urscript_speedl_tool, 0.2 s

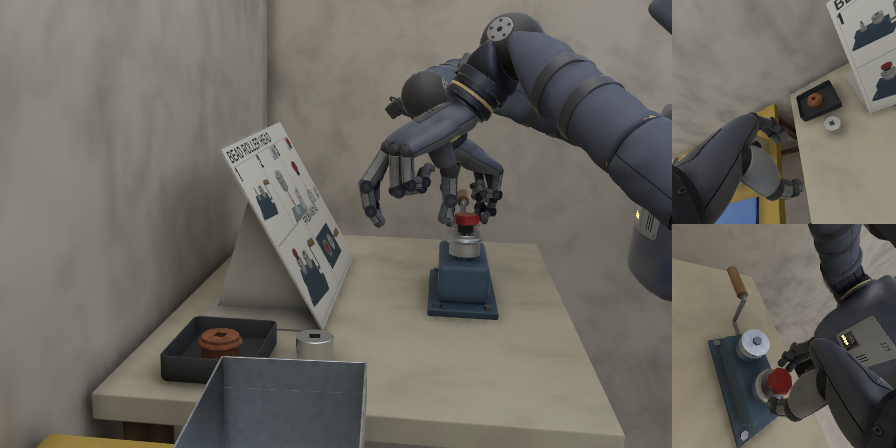R 216 267 1240, 0 100 0, 85 0 52, 47, tips 15 15 125, 24 78 125, 6 78 126, -10 40 66, -21 39 59. L 92 193 903, 0 100 0, 99 0 13, 64, tips 15 -7 124, 23 -86 126, 6 -87 126, -10 -41 66, -21 -39 60. Camera 1215, 0 22 97, 100 -2 0

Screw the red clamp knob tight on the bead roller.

speedl(in_tool([-0.002, -0.003, 0.000, -0.01, -0.01, -1.23]), a=5) # right
rq_move(130) # right
set_thumb([0.000, 0.000, 0.000]) # right
set_index([0.000, 0.000, 0.000]) # right
set_middle([0.000, 0.000, 0.000]) # right
set_ring([0.000, 0.000, 0.000]) # right
set_little([0.000, 0.000, 0.000]) # right
speedl(in_tool([0.000, 0.000, 0.000, 0.00, 0.00, 0.00]), a=5) # left
rq_move(85) # left
set_thumb([0.000, 0.000, 0.000]) # left
set_index([0.000, 0.000, 0.000]) # left
set_middle([0.000, 0.000, 0.000]) # left
set_ring([0.000, 0.000, 0.000]) # left
set_little([0.000, 0.000, 0.000]) # left
